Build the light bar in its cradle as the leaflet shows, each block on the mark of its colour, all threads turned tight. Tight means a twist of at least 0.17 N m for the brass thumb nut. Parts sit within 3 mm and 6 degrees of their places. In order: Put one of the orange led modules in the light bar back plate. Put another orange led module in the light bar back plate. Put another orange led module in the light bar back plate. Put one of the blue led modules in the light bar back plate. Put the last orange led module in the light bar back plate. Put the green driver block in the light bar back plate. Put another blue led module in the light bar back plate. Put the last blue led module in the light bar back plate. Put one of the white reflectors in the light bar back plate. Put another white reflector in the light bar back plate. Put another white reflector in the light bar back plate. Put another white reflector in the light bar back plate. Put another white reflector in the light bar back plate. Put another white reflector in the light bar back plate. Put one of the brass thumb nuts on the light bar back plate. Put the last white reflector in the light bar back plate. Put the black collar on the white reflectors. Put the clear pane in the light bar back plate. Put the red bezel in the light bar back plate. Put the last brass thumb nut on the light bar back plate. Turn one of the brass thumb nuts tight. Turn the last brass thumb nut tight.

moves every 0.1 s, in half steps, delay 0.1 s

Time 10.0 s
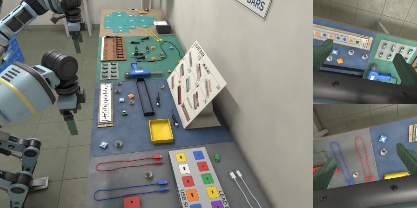C541 R434627374500600501483499599110e388588314 L407619492500600500483500599110e349582538

hold
R497506510500502500500 L498508517500492500500
R491514524500508500500 L494520542500480500500
R483524543500512500500 L489532568500466500500
R475532557500516500460 L487538588500456500460
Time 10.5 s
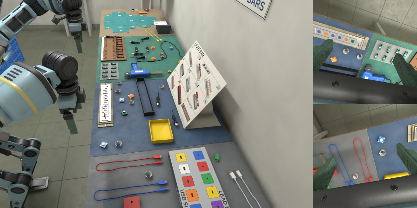C541 R433629377500600501487499599110e388588315 L406622498500600501473499596110e347584541

R473536563500520500460 L485542596500454500460e448526544
R474538565500520500460 L484544598500452500460
R474538565500520500460e517496539 L484544598500452500460
R474538565500520500468 L485544596500454500468
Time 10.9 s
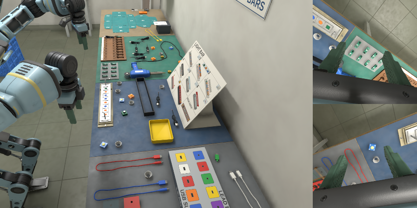C541 R427637391501600500501500600060e392589321 L403631519500600500441500581061e336590550

R472536566500520500500 L487544598500452500500
R472538566500518500500 L487542598500452500500
R472538566500518500500 L485544596500452500500
R474538565500520500500e516502553 L485544596500452500500e465522517
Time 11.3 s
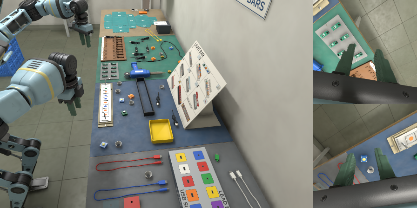C541 R421645405501600500516500599036e396589331 L400641540500600500416500555036e327598557

R474538565500520500500e514500555 L485544596500454500500e471518512
R474538565502520499500e512504556 L485542596502454499500e474522512
R474538565502520499500 L485544596502452499500e482520509
R472538566500520500500 L487544598500452500500
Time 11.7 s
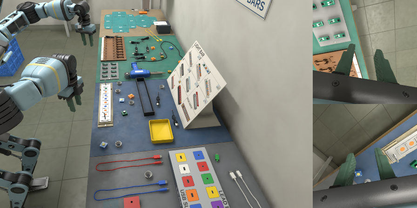C541 R416654420501600500531500595036e400590343 L396651561500600500402500522036e320603560

R472538566500520500500 L485544596500452500500
R472538566501518502500 L485544596500452500500
R474536565501518502500 L485542596502452499500
R476536561500518500500 L485542596503454500500
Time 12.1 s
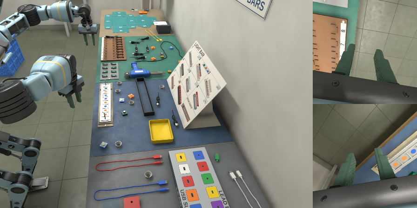C541 R410662434500600500544500590036e402593357 L393660582500600499401500485036e319607561

R479532551502516499500e497508552 L487538585501460502500
R483524541502512499500 L491532567500468500500
R491512524500508500500 L496520541502478499500
R497506510 L499506516
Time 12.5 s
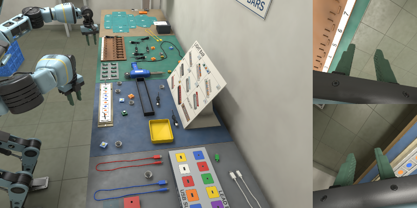C541 R405668445500600500554500584036e401595369 L390668599500600499409499458036e324610560

hold
L500498500
hold
B501501499
B504505497
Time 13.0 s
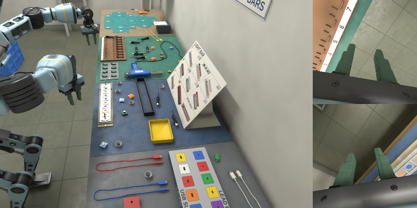C541 R405668445500600500555500584036e401596370 L390668600500600500410500457036e325610560

R500500500 B509509494
B513514491
B517518489
B521522486
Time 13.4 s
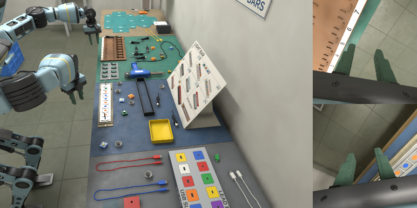C541 R409668448500600500556500583036e404596374 L397668603500600500409500459036e333610565

B525525483
B528529481
B530531480
L501502502 B532533479
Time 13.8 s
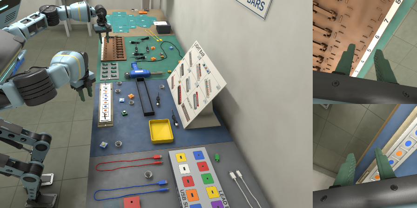C541 R418668454500600500560500580036e409596379 L414668609500600500407500463036e346610573

B534535477
B535536476
B536537476
B536537476
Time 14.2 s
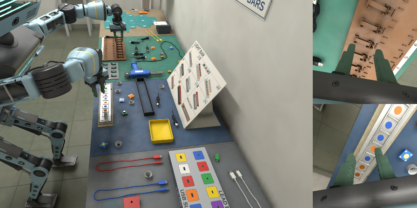C541 R433668462500600500565500576036e419596388 L439668618500600500405500469036e369610586

B536536476
B534535477
B532533478
B530531479
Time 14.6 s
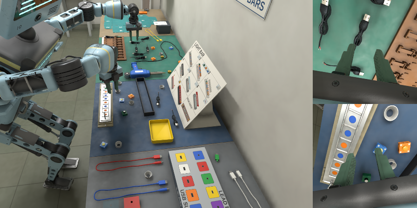C541 R449668470500600500571500571036e430596397 L466668625500600500403500476036e394610598

B528529481
B525526483
B522522486
B518519488
